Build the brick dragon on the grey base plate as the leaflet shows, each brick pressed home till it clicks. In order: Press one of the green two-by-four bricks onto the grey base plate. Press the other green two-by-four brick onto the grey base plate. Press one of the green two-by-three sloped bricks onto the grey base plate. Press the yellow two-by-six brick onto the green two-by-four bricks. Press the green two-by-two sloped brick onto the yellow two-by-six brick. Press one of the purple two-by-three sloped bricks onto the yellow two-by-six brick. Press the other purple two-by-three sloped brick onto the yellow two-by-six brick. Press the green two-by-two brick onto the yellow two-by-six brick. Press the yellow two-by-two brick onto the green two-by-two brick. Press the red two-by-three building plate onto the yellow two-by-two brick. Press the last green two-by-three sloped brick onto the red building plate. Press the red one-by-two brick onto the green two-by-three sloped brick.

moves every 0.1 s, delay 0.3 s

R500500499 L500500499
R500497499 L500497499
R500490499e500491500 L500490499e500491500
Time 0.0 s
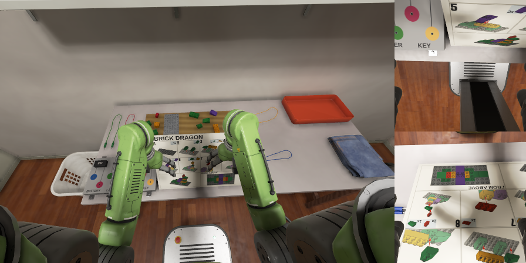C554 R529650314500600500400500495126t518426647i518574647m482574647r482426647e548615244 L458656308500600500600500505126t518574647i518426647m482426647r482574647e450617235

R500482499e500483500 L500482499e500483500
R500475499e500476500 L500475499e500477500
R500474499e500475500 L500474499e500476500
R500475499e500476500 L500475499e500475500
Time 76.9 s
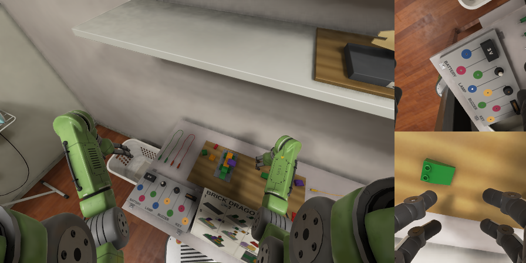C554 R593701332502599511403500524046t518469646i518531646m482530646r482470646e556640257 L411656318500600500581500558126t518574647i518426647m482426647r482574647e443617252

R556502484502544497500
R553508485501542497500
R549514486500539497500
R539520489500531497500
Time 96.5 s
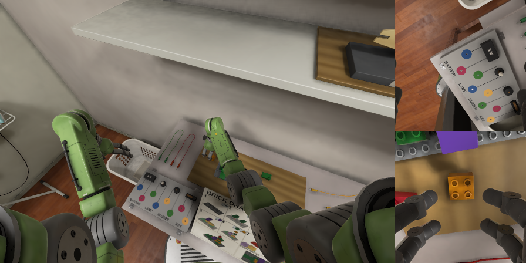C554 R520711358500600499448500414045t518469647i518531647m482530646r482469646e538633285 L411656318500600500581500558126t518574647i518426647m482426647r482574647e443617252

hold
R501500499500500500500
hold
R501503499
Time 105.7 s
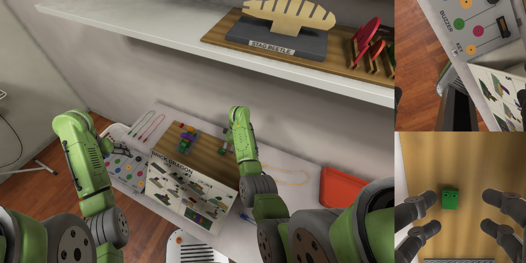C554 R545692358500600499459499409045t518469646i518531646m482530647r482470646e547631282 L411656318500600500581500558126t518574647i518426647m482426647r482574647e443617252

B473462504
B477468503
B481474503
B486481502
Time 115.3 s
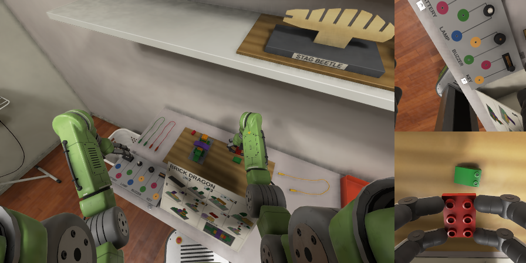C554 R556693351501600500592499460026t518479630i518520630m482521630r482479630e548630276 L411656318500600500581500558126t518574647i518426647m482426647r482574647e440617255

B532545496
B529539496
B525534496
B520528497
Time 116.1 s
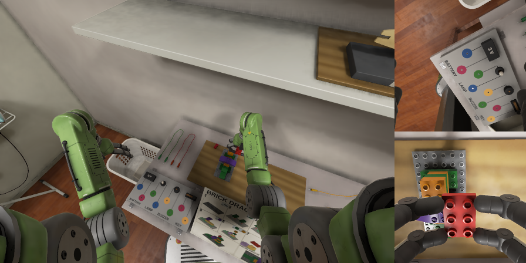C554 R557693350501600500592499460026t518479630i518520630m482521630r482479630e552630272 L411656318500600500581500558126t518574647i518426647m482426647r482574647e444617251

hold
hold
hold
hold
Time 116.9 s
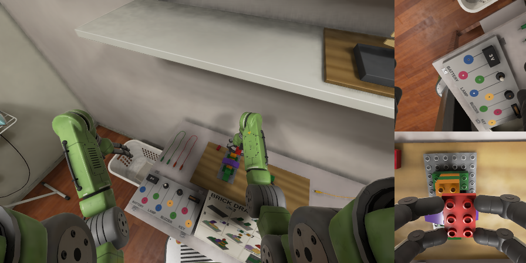C554 R556693351500600500592500460026t518479630i518520630m482521630r482479630e550630274 L411656318500600500581500558126t518574647i518426647m482426647r482574647e442617253

R495512509503500503500
R496511507
R498507503502501501500
hold
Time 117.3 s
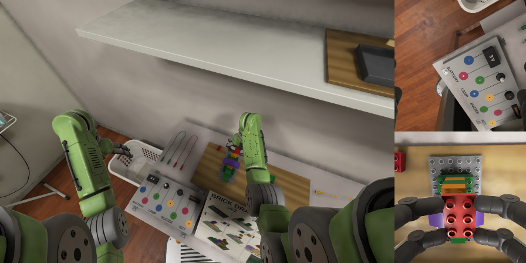C554 R555695353499600501592502460026t518479630i518520630m482521630r482479630e551631275 L411656318500600500581500558126t518574647i518426647m482426647r482574647e443617252

R500501499
hold
hold
R501505499499500500500
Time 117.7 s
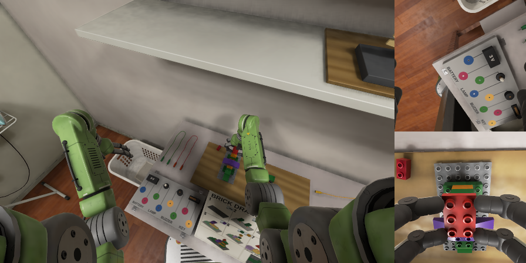C554 R554699355497600504591504459026t518479630i518520630m482521630r482479630e551632275 L411656318500600500581500558126t518574647i518426647m482426647r482574647e443617252

R501510498
R501509498
R500506498
R500504499
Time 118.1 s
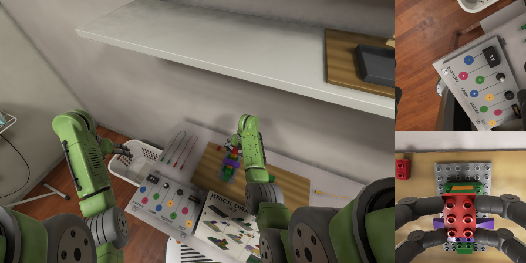C554 R554699355497600503591504459026t518479630i518520630m482521630r482479630e551632276 L411656318500600500581500558126t518574647i518426647m482426647r482574647e443617252

R500503499
R500504499
R500506498
R500509498
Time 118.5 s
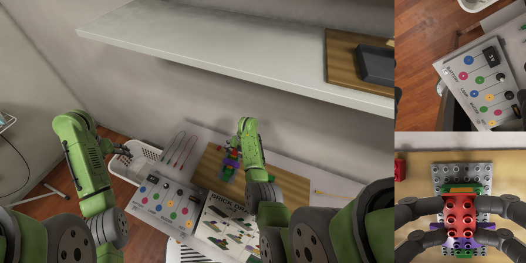C554 R554703355497600503591504459026t518479630i518520630m482521630r482479630e551632276 L411656318500600500581500558126t518574647i518426647m482426647r482574647e443617252

R500512497
R500513497
R501514497r500526483
R501514497499500501500
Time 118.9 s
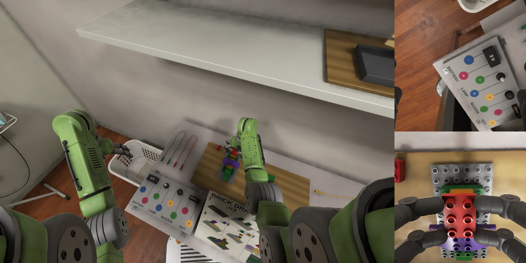C554 R554703355497600504591504459026t518479629i518520630m482521630r482479630e551633277 L411656319500600500581500558126t518574647i518426647m482426647r482574647e443617253

hold
R500514497
hold
R500513497
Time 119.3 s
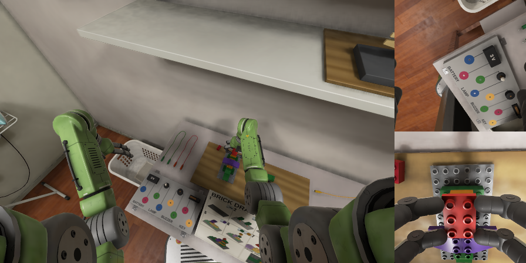C554 R554704356497600504591505459026t518478629i518520629m482521629r482479629e551633278 L411656319500600500581499558126t518574647i518426647m482426647r482574647e443617254

R500506497
R500500498
R500499499
R500499499
hold
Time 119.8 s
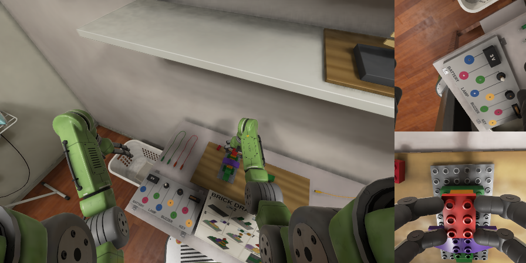C554 R554704356496600504591505459026t518478629i518520629m482521629r482479629e551633278 L411656319500600500581500558126t518574647i518426647m482426647r482574647e443617254

R500499497
hold
hold
R500499500
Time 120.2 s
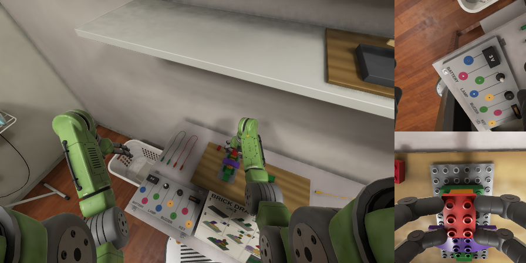C554 R554704355496600503591505459026t518478629i518520629m482520629r482479630e551633276 L411656318500600500581500558126t518574647i518426647m482426647r482574647e443617252

Rt500514492i500476489m500476489r500525488
Rt500505502i500486497m500486497r500516496
Rt500489515i500506515m500506515r500496515
Rt500465519i500538519m500538519r500464519
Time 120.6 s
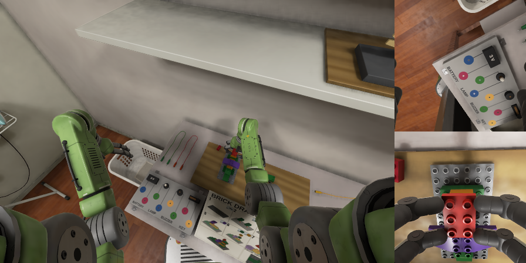C554 R554704355496600503591505459026t518478629i518520630m482520629r482479630e551633276 L411656318500600500581500558126t518574647i518426647m482426647r482574647e443617252

Rt500450513i500553513m500552513r500449513
Ri500543504m500542504r500458504
hold
Rt500492499i500509498m500510498r500490498
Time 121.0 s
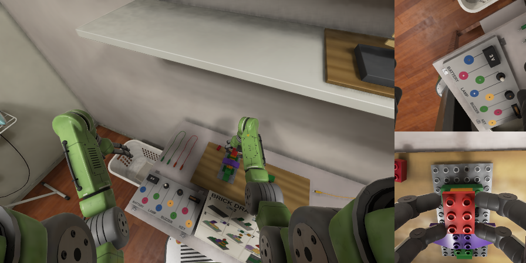C554 R554703355496600503591505459045t518467644i518528644m482528643r482472644e551633277 L411656318500600500581500558126t518574647i518426647m482426647r482574647e443617253

hold
Rt500498500i500503499r500497499
R500498499t500507499i500498499m500497499r500503499
R500496499t500512500i500492500m500490500r500509500
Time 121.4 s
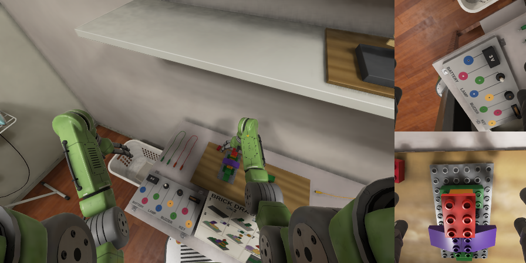C554 R554704354496600503591505459126t518428647i518571648m482571648r482429648e551633276 L411656318500600500581500558126t518574647i518426647m482426647r482574647e443617252

R501492499t500512500i500489500m500488500r500511500
R502485498500502500500t500510500i500489500m500489500r500511500
R505479496499505500500i500490500m500489500r500510500
R512474492498511500500t500505499i500490499m500489499r500510499
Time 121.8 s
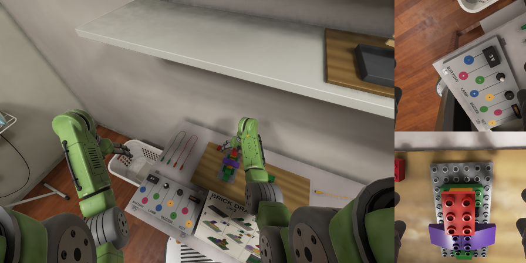C554 R554703355496600503591505459121t518432647i518570647m482570647r482430647e551633276 L411656318500600500581500558126t518574647i518426647m482426647r482574647e443617252

R519474488497519501500t500504500i500489500m500489500r500510500
R527480483495528502500t500505500i500489500m500488500r500511500
R533486480494534503500t500507500i500488500m500487500r500512500
R537493478495538504500t500508500i500489500m500488500r500511500
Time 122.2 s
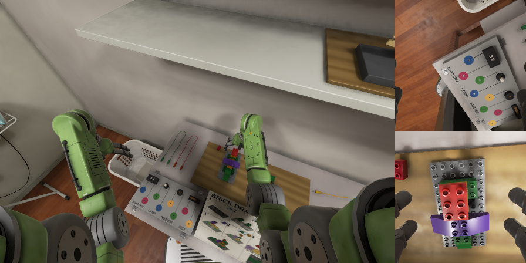C554 R555697354496600503589505455100t518442647i518558647m482557647r482442647e552631274 L411656318500600500581500558126t518574647i518426647m482426647r482574647e443617252

R539499476495540504500t500508500i500488500m500488500r500511500
R539505475496541504500t500508500i500488500m500489500r500512500
R539510474496540504500t500509500i500495500m500495500r500510500
R539519474497540504500t500509500i500495500m500496500r500505500
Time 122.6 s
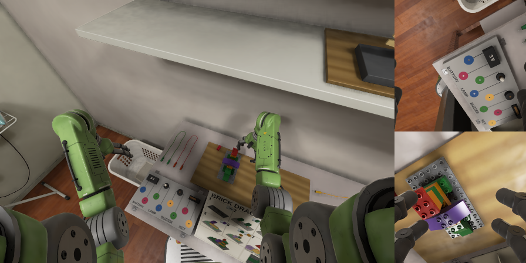C554 R569689345492600499556503417077t518450647i518543647m482541647r482457647e556630271 L411656318500600500581500558126t518574647i518426647m482426647r482574647e443617252

R538525476499539503500t500511500i500497500m500498500r500503500
R534532478500535503500t500504499i500491498m500491498r500508498
R528535481500530502500t500514497i500475493m500476493r500524493
R520532486500522501500t500503500i500499500m500501500r500499500
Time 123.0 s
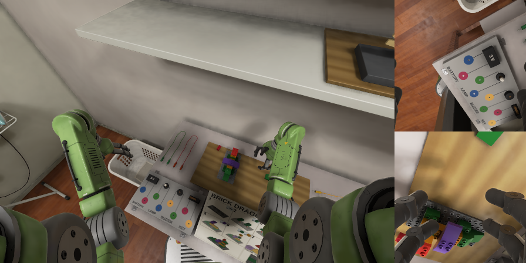C554 R585693335484599501500501400057t518461647i518534647m482533647r482468647e560634266 L411656318500600500581500558126t518574647i518426647m482426647r482574647e443617252

R513525491501514500500t500510499i500492499m500493499r500507499
R506517494501507500500t500497501i500513503m500513503r500487503
R502510497m500508502
hold
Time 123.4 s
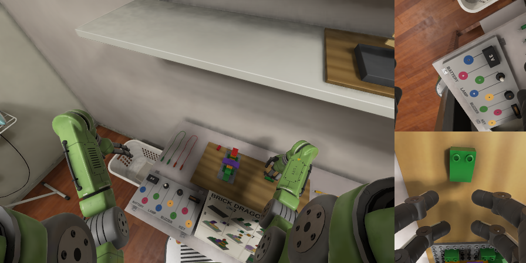C554 R597707328482598508457499410029t518473645i518518643m482518643r482482643e562638261 L411656318500600500581500558126t518574647i518426647m482426647r482574647e442617253

hold
hold
hold
R500504499
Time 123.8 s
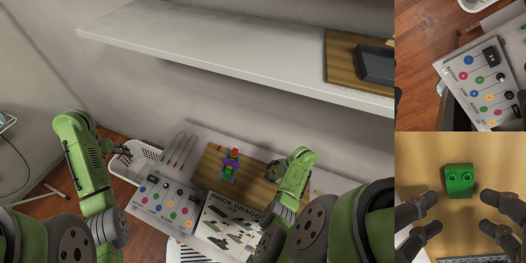C554 R599712326482598510451500413043t518470646i518529646m482529647r482471646e563639261 L411656318500600500581500558126t518574647i518426647m482426647r482574647e443617253

R499508499
R499511499
R499512499
R500510499
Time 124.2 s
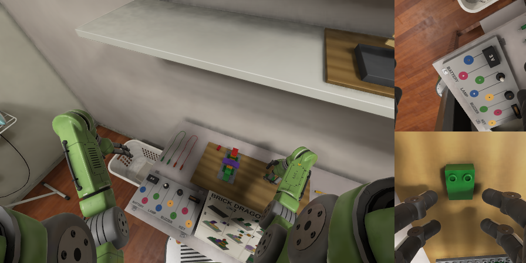C554 R599714326483598510452500412044t518470646i518530646m482530647r482470646e563639261 L411656318500600500581500558126t518574647i518426647m482426647r482574647e443617253

R500506499
R500502500
hold
hold
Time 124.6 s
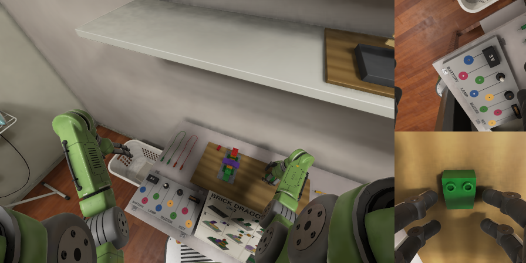C554 R599718326482598509452500412044t518470646i518530646m482530647r482470646e563640261 L411656318500600500581500558126t518574647i518426647m482426647r482574647e443617253

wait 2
Rt500502500i500498500m500497499r500502500
Rt500507500i500492500m500491499r500508500
Rt500511500i500489500m500488500r500512500
Rt500511500i500489500m500489500r500512500
Rt500511500i500489500m500489500r500512500
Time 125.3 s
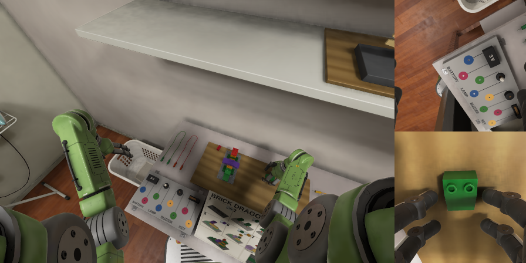C554 R599718327483598510452500412044t518470646i518530646m482530647r482470646e563640262 L411656318500600500581500558126t518574647i518426647m482426647r482574647e443617253

Rt500509497i500485495m500487495r500513495
Rt500520490i500468484m500473485r500527485
Rt500529483i500456472m500465476r500535476
R500499499i500458474m500474482r500526482
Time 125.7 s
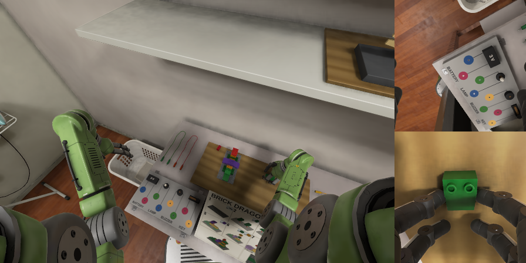C554 R599718327483598510452500412028t518479647i518523647m482518646r482482647e563640262 L411656318500600500581500558126t518574647i518426647m482426647r482574647e443617253

R500495499t500533483i500456474m500473483r500527483
R500490499
R499482500500501500500
R497474501500503500500
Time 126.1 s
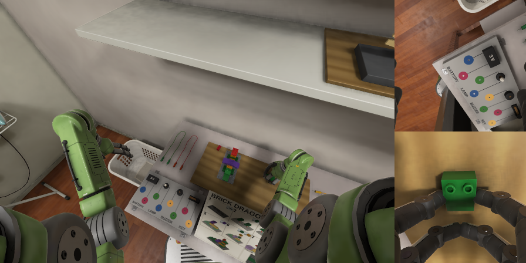C554 R599718327483598510452500412024t518480646i518520646m482505640r482495640e563640261 L411656318500600500581500558126t518574647i518426647m482426647r482574647e443617253

R491465505500508500500
R484460511500515500500
R474461518500525500500
R465466524500533500500
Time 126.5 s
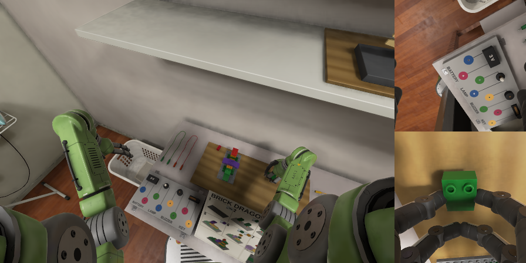C554 R598712327483598510450500413024t518480646i518521646m482505641r482495641e562640260 L411656318500600500581500558126t518574647i518426647m482426647r482574647e442617252

R458475528499539501500
R455483531500542501500
R455491532500543501500
R455496532501543500500
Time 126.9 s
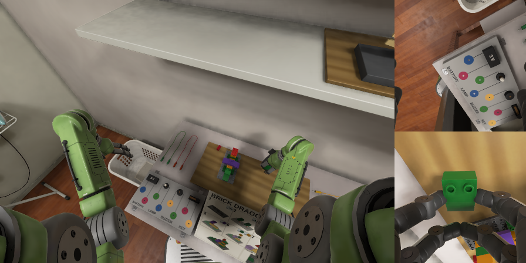C554 R589696334488598515424501435024t518480646i518521646m482505641r482495641e557639258 L411656318500600500581500558126t518574647i518426647m482426647r482574647e443617253

R457499530501541501500
R461500527501538501500
R469499521500531501500
R477499515500522501500
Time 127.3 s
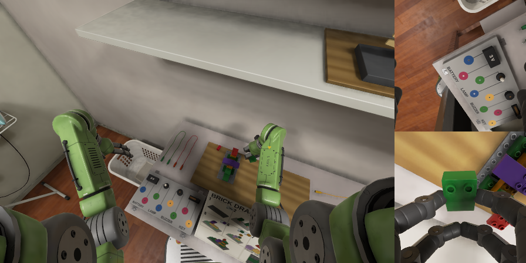C554 R570691348499598519400501490024t518480646i518521646m482505641r482495641e553640262 L411656318500600500581500558126t518574647i518426647m482426647r482574647e443617253

R487499508501513501500
R495499503501506500500
R499499500
hold
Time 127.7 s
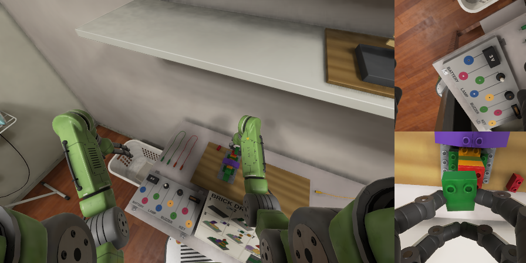C554 R557691357507598518406501535024t518480646i518521646m482505641r482495641e550639269 L411656318500600500581500558126t518574647i518426647m482426647r482574647e443617252

hold
hold
R501505500499500501500
R502509500
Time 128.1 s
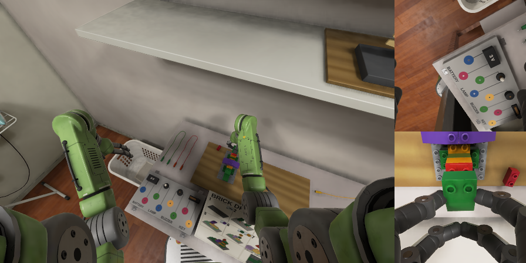C554 R555691359508598518408501540024t518480646i518521646m482505641r482495641e549638271 L411656318500600500581500558126t518574647i518426647m482426647r482574647e443617252

R501508500
R501505499
R500504498
R500504498
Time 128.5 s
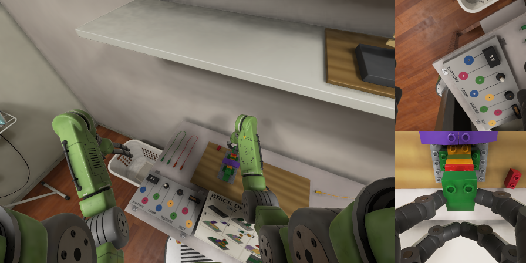C554 R555694359507598517408500540024t518480646i518521646m482505641r482495641e549639271 L411656318500600500581500558126t518574647i518426647m482426647r482574647e443617252

R500505499
R500506499
R500509498
R500513498
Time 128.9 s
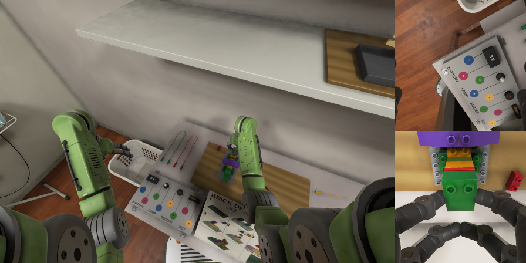C554 R555696359507598517408500540024t518480646i518521646m482505641r482495641e549639271 L411656318500600500581500558126t518574647i518426647m482426647r482574647e443617252

R500516498
R500516497
R500516497
hold
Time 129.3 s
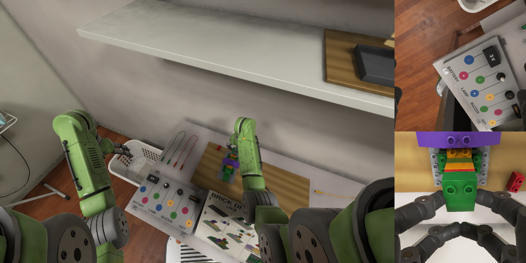C554 R556697360507598518408500540024t518480646i518520646m482505641r482495641e549639272 L411656319500600500581500558126t518574647i518426647m482426647r482574647e443617254

hold
R501508498t500525489i500465483m500479488r500521488
R501501499t500509497i500487496m500492496r500508496
R500500499t500499500i500499500m500501500r500499500
R500500499t500499500i500501500
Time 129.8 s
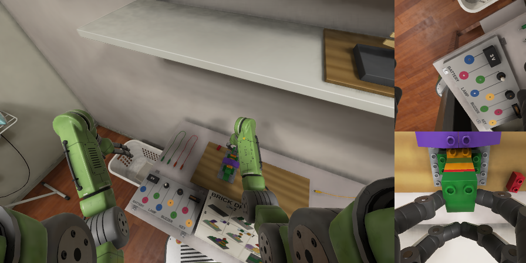C554 R556697360507598518408500540024t518480645i518520645m482505641r482495641e550639273 L411656319500600500581500558126t518574647i518426647m482426647r482574647e443617254

Rt500499500m500501500r500499500
hold
hold
R500499499
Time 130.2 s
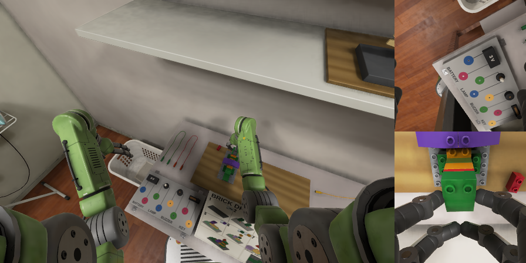C554 R555696359507598516408500540028t518478646i518522646m482507641r482493642e549639271 L411656318500600500581500558126t518574647i518426647m482426647r482574647e443617252

R500496499
R500493500500501500500i500498500
R496487503501502500500t500501499
R490483508502503500500
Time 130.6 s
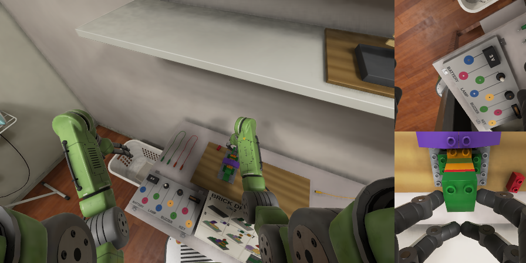C554 R555697359507598517408500540030t518477646i518523646m482507641r482492642e549639271 L411656318500600500581500558126t518574647i518426647m482426647r482574647e443617252

R481489516503506499500t500501500m500503501r500497501
R474499523504509498500m500510503r500490503
R469512527504510497500t500500501i500501500m500512504r500488504
R469522528505510497500m500511504r500489504
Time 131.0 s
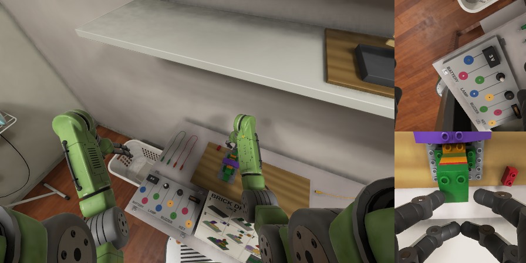C554 R553692361508598518409500542027t518478645i518521646m482507641r482492642e548638272 L411656318500600500581500558126t518574647i518426647m482426647r482574647e443617252

R474530522504508498500m500507503
R482534514503506499500m500504501r500496501
R492533506m500503500
R498527500502501500500m500502500
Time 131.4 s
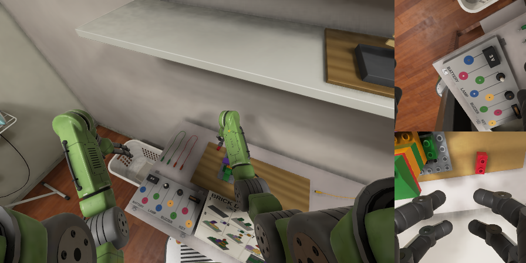C554 R542696372515597522416501554028t518478646i518522646m482518645r482482645e543636281 L411656318500600500581500558126t518574647i518426647m482426647r482574647e443617252

R501519498
R501511498
R501504500
R501502499
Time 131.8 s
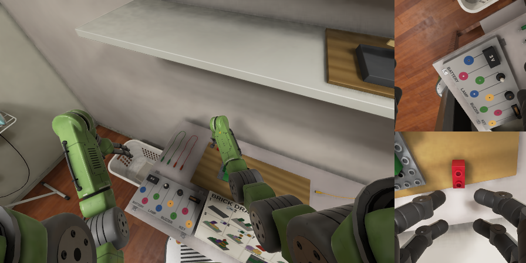C554 R537709376517596523419500559028t518478646i518522646m482522646r482478646e540634286 L411656318500600500581500558126t518574647i518426647m482426647r482574647e443617252

hold
hold
R500502499
R500507499
